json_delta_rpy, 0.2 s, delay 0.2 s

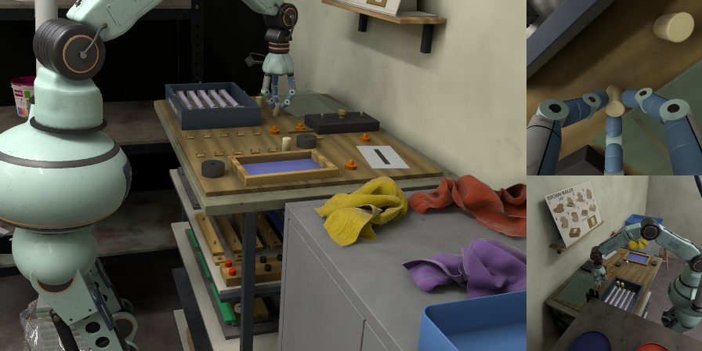R 560 250 51, 0 0 -100, 93 38 0, 18, tips 0 -15 147, 15 9 147, -16 9 147. Base. Camera -3 -1356 495, 29 88 -37, 95 -30 3

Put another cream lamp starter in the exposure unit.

{"arm": {"position": {"x": -0.1, "y": 0.0, "z": 2.6}, "grip": 0.00, "thumb": {"thumb_x": 0.0, "thumb_y": 8.6, "thumb_z": -4.2}, "index": {"index_x": -10.6, "index_y": -6.7, "index_z": -7.0}, "middle": {"middle_x": 11.0, "middle_y": -6.3, "middle_z": -6.1}}}
